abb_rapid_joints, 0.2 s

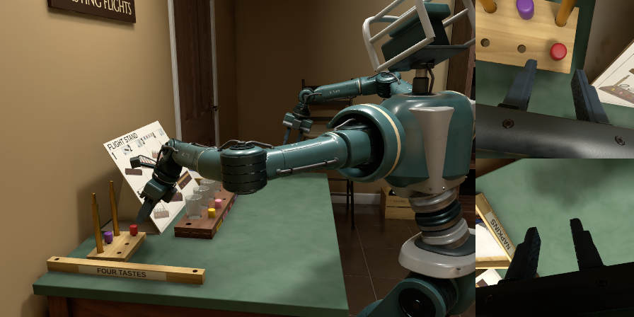R joints 111 27 -119 69 -65 62 -90, 623 -160 138, 24 18 -95, -78 -54 -30, 35. L joints 81 85 -85 95 63 -66 57, 481 570 81, 41 33 -85, 64 -77 1, 40. Torso joints 362. Base. Camera -461 1009 488, 75 -62 -25, -64 -77 -3
T_ROB_R: MoveAbsJ [111.0,27.0,-118.9,68.9,-64.8,62.3,-90.0], vmax, fine, tool0;
T_ROB_R: g_MoveTo 35.0;
T_ROB_L: MoveAbsJ [80.7,84.7,-85.1,95.0,63.3,-66.1,56.5], vmax, fine, tool0;
T_ROB_L: g_MoveTo 40.3;
Set_torso [362.4];
Set_base [0.0,0.0,0.0];

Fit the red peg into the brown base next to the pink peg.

T_ROB_R: MoveAbsJ [111.0,27.0,-118.9,69.0,-64.8,62.3,-90.0], vmax, fine, tool0;
T_ROB_L: MoveAbsJ [80.4,83.3,-85.0,92.3,63.5,-65.2,55.4], vmax, fine, tool0;
Set_base [0.0,0.2,0.0];
